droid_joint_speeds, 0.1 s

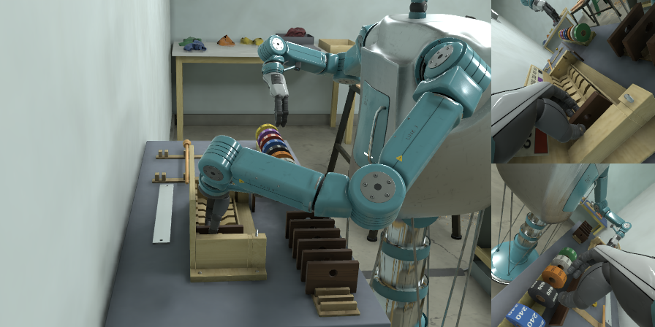R joints -8 65 18 120 105 -91 -65, 294 -343 174, 0 0 -100, -2 100 0, 40, tips 15 19 124, 24 74 125, 6 74 125. L joints 44 33 -36 83 78 -78 -68, 504 184 76, 14 -1 -99, 0 100 -1, 24, tips 15 -27 124, 24 -66 125, 7 -66 125. Torso joints 383. Base. Camera 531 1236 601, -8 -94 -34, -100 8 3

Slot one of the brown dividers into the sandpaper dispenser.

[0.00, 0.00, 0.00, 0.00, 0.00, 0.00, -0.01, 0.58, 0.000, 0.000, 0.000, 0.000, 0.000, 0.000, 0.000, 0.000, 0.000, 0.04, 0.03, 0.01, 0.07, 0.02, -0.06, 0.08, 0.75, 0.000, 0.000, 0.000, 0.000, 0.000, 0.000, 0.000, 0.000, 0.000, 0.001, 0.000, 0.000, 0.00]
